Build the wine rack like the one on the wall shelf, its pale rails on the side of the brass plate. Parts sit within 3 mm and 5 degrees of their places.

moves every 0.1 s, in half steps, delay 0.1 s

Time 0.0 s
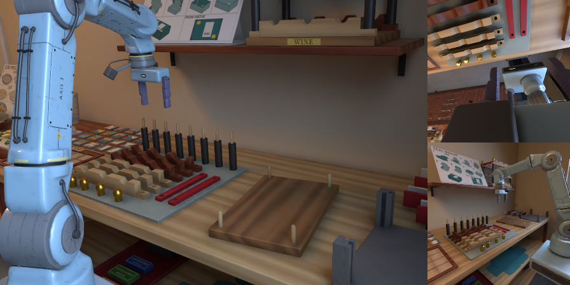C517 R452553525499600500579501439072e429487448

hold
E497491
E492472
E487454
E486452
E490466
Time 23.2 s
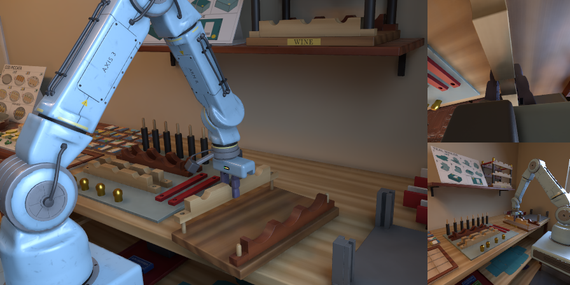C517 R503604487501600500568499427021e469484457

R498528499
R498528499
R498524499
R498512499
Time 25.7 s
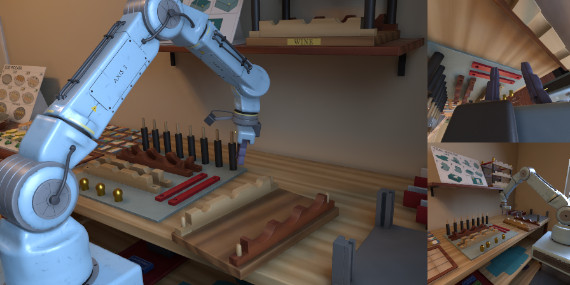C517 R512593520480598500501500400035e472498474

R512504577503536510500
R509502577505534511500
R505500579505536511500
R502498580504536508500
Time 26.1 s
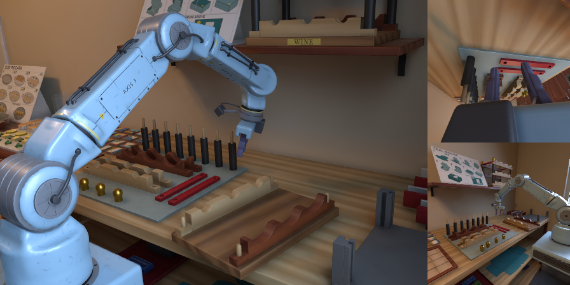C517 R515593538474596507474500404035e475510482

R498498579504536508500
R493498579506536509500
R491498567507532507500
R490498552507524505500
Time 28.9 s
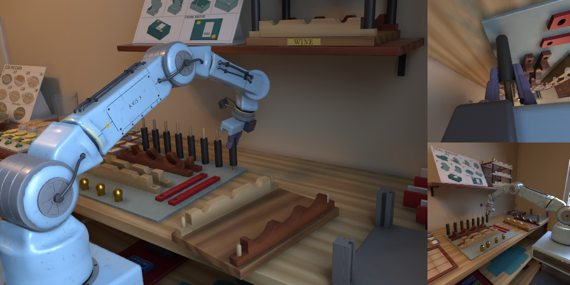C517 R510596562471593523439500421022e474524492

R555490433500504500500
R562490419500504500500
R567492412499504502500
R563492415499506502500
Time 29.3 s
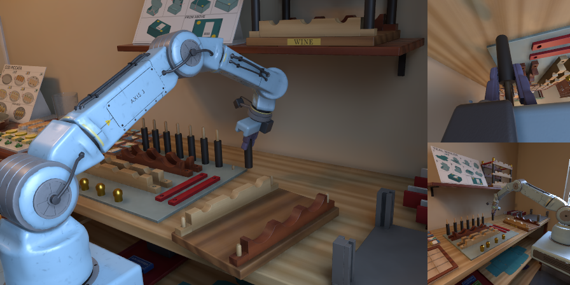C517 R523594547471593524436500423022e480518484

R564490413500506500500
R564488413500504500500
R564488413500504500500
R561486413500506500500
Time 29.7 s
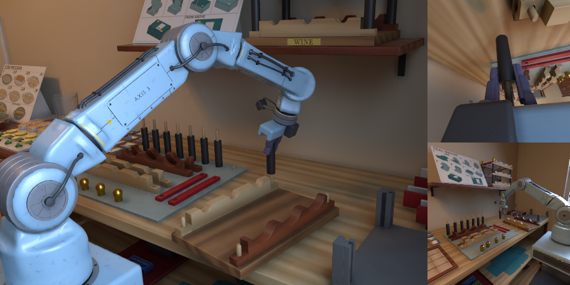C517 R537592527472593525434500425022e487514474

R560484412498506499500
R561484411498506499500
R558482411500506500500
R555482409
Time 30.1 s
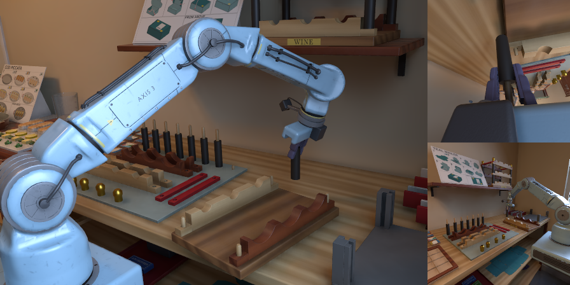C517 R551588508474593526430500428022e494512464

R551484407500504500500
R545488412500506500500
R531494429
R519502449500502500500
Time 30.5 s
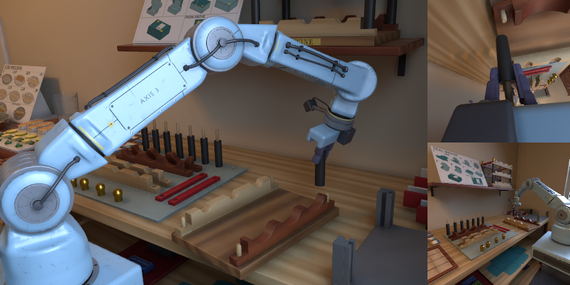C517 R562585488474593527428500431022e500512453

R508504474
hold
hold
hold
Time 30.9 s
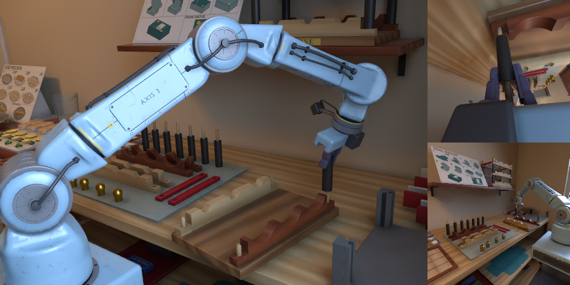C517 R563585483474593528427500431022e501511449

R499506502
R500512503
R500516503
R500516500
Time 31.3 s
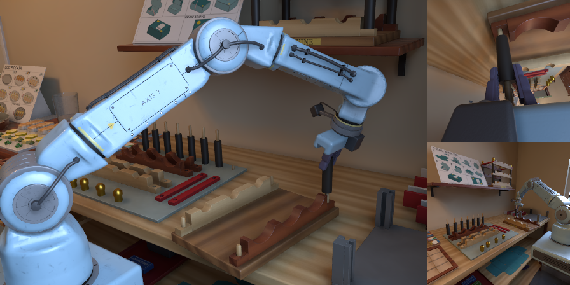C517 R563587484474593527427500431022e502512450

R500520500
R500522500
R500522500
R500518500498500499500
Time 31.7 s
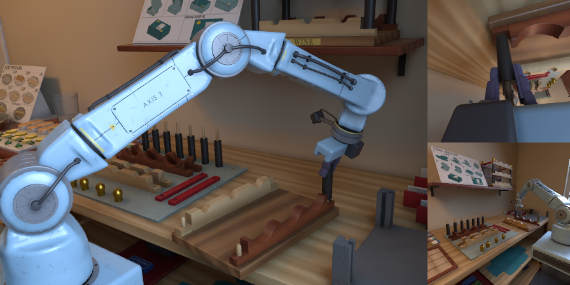C517 R563592484475593528427500431022e503514450

R500512500
hold
hold
R500502500500500500513
hold
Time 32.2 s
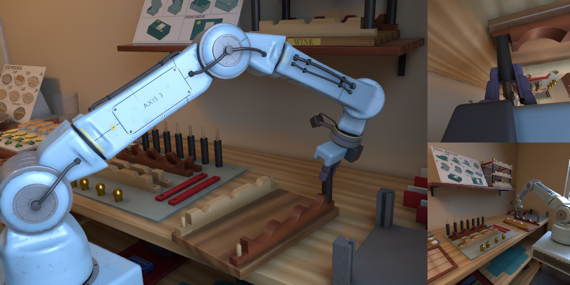C517 R563593484475593527427500431022e503515451

hold
hold
R500492503
R501480506
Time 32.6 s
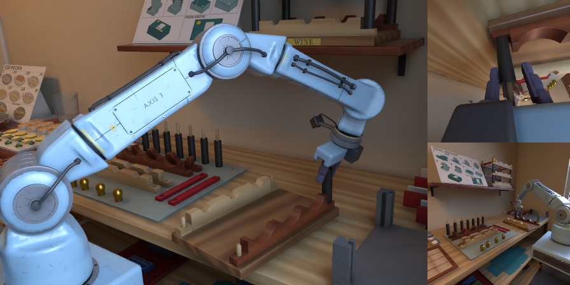C517 R563594484475593527427500431035e503515451

R492474519500502500500
R473476542
R455480564500502500500
R444484576
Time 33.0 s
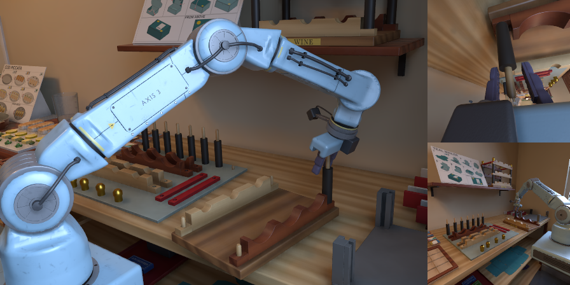C517 R561589488475593527427500432035e500512453

R439490579500502500500
R436494584500504500500
R438500581
R437504583502502501500
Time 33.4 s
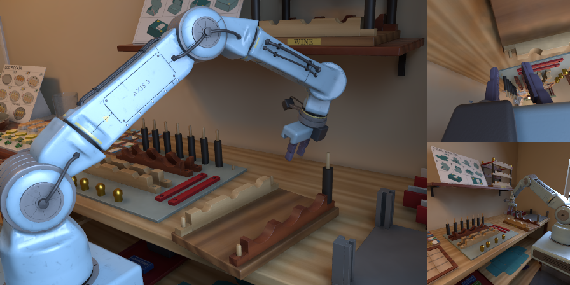C517 R547587506476593528425500434035e491506462

R437508583502502501500
R438510581500504500500
R438512584
R440512582500502500500
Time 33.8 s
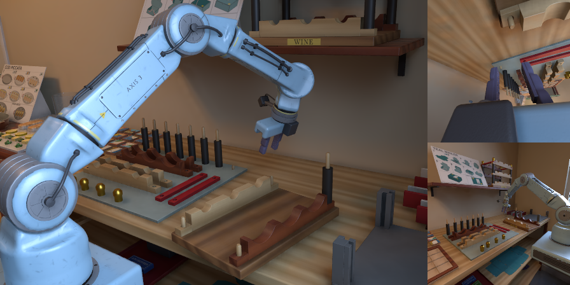C517 R533588524476593529424500435035e483505471

R441514583500502500500
R440512585500502500500
R442512586502504501500
R442510586
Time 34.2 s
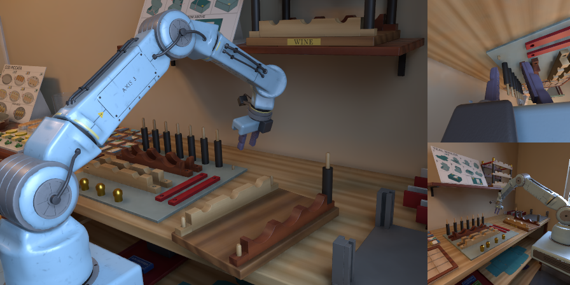C517 R520591543477593529423500437035e475508481

R446506584500502500500
R447504582500502500500
R454502573500502500500
R465502556500502500500
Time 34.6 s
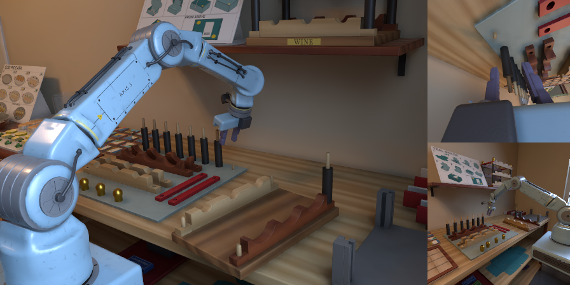C517 R507593561477593529421500438035e468514490

R481500531
R494500513
hold
R500500500
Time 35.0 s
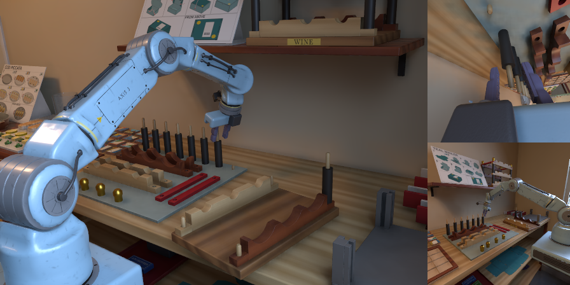C517 R502593569477593529421500439035e465518495

hold
hold
R495518504
R488534506
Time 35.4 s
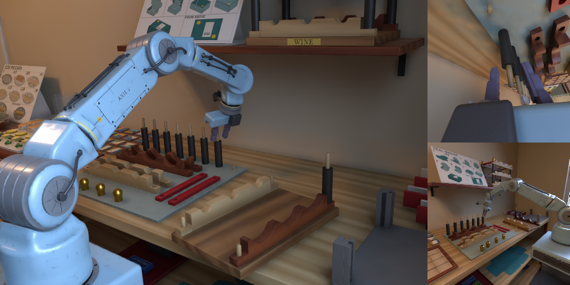C517 R502593569477593529421500439035e465518494

R487538508502500501500
R490530507
R495518504
hold
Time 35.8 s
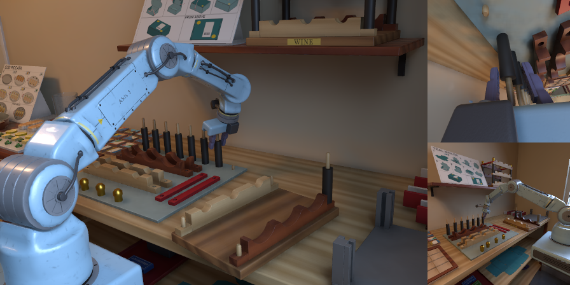C517 R500600571477593530421500439035e465521496

hold
R501500498500500500465
hold
hold
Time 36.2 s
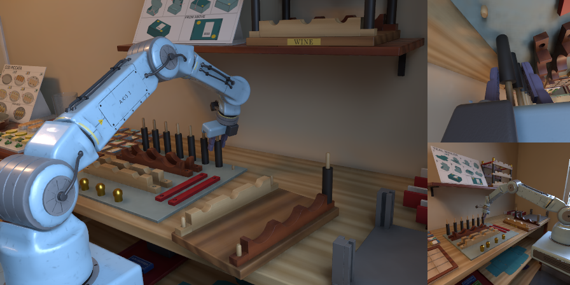C517 R499601571477592530421500439033e465522496

hold
hold
hold
R500496500
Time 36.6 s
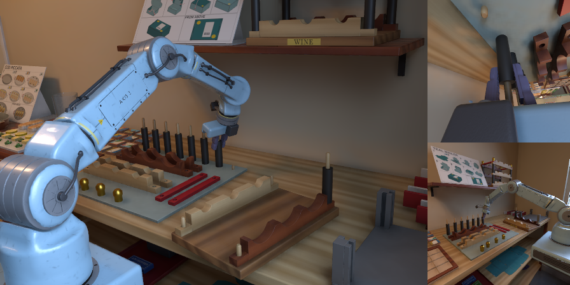C517 R500601571477592530421500439022e465522496

R500482500
R501468496
R511470478
R526480457500498500500
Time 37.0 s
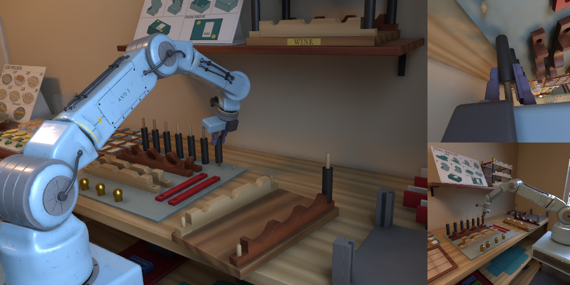C517 R500596570477592530421500439022e464520496

R540484433500496500500
R547484420500496500500
R548484414500496500500
R551486414497496500500
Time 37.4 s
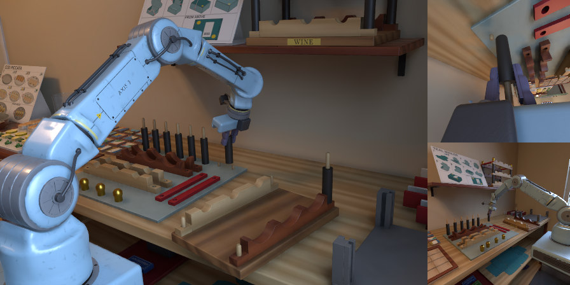C517 R509593555476592530422500437022e468511488

R551484414497496500500
R552482412500496500500
R552480412500494500500
R550480415
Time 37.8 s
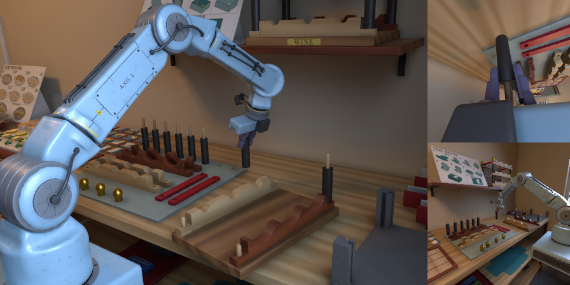C517 R521589535475592529424500434022e475504478

R551482418500496500500
R547486423500496500500
R538494439
R527498458499498502500
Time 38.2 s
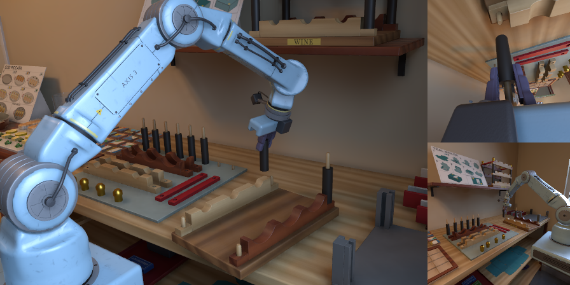C517 R531585518474592528426500432022e481501468

R514500480
R503502495
hold
R500500500
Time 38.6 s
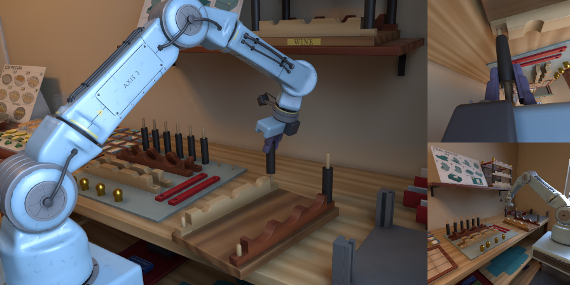C517 R534585514473592527427499432022e483501465

hold
R500506500501500498500
R502512501502500497500
R502514501
R500516500
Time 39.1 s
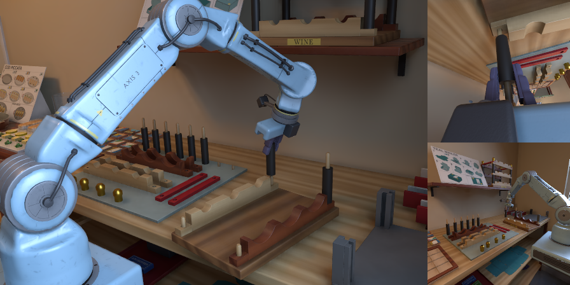C517 R534587514475593528427501432022e483501465

R500520500
R500522500
R500522500
R500520500
